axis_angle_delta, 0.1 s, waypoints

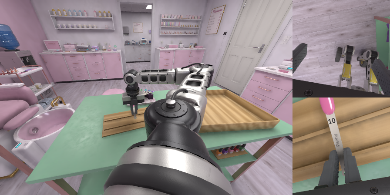R 238 -497 68, 0 0 -100, -89 -45 0, 11. L 440 260 354, 0 0 -100, 0 -100 0, 110. Base. Head -76 31. Camera 62 -87 431, 21 -83 -52, -97 -25 0

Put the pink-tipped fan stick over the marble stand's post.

right position: -0.3 -5.5 4.2; rotation: 0.00 0.01 -1.00 18.7; gripper: 0.0
left position: 0.0 -0.1 0.0
base: 0.0 0.0 0.0
head: 0.2 0.0
